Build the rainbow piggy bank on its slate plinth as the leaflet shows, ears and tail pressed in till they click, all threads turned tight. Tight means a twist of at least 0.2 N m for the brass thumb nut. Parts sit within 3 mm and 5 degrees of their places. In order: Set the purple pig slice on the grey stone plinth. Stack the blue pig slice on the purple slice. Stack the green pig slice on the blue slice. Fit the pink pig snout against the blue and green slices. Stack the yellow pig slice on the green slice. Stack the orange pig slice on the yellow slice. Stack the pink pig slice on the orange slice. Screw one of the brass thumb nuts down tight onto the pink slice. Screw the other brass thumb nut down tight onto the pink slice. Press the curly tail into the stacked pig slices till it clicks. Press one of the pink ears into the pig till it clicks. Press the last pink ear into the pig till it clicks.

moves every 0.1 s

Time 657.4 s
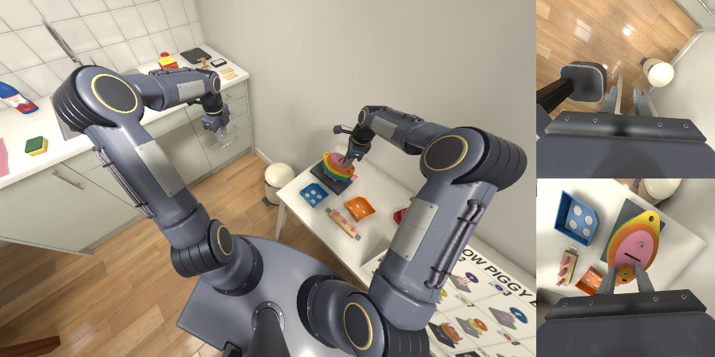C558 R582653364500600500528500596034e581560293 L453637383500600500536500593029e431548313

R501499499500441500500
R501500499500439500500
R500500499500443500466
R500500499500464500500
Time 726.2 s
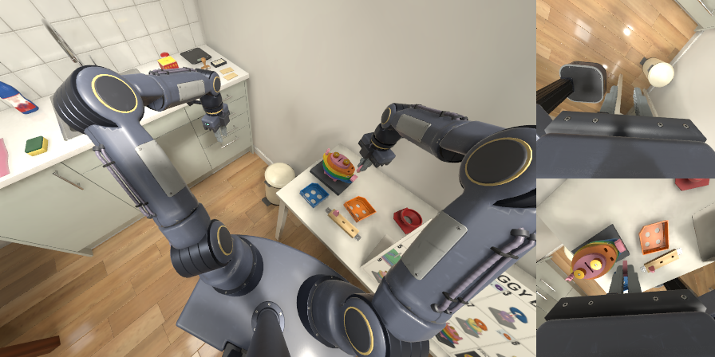C558 R589639349500600500533500406006e578545278 L453637383500600500536500593029e431548314

R510497536500467500500
R509510533501470500500
R506524521501480500500
R502529509501490499500
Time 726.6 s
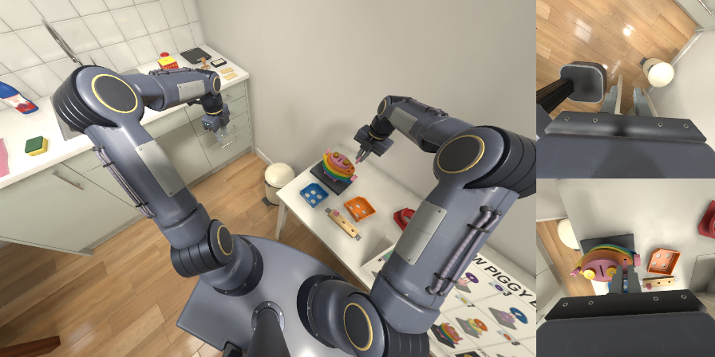C558 R592645361499600500564500424006e582555288 L453637383500600500536500593029e431548313

R500520501
hold
hold
hold
R498500496
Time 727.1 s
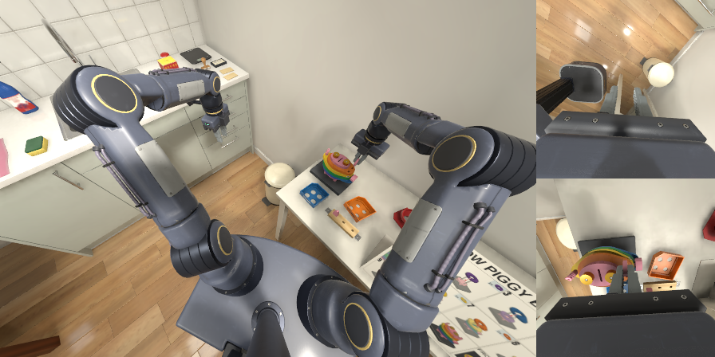C558 R592649361500600500565500424006e582557290 L453637383500600500536500593029e431548313

R495501494500501500500
R496502494
R499503497
R501504499
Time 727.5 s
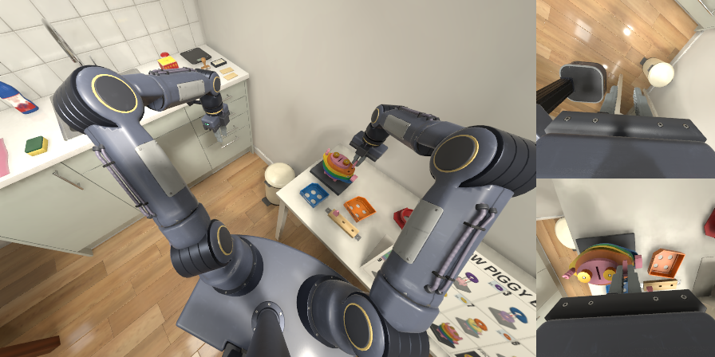C558 R590649360500600500565500424006e581556290 L453637383500600500536500593029e431548314

R501504499
R500505499
R500505498
R501504499
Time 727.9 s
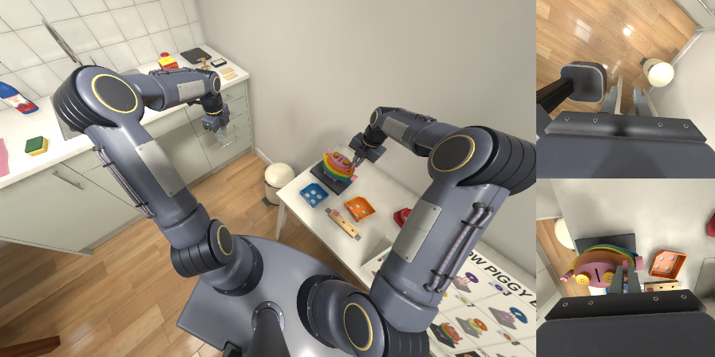C558 R590652360500600500565500424006e581557291 L453637383500600500536500593029e431548314

hold
hold
hold
R500503499
R500506499
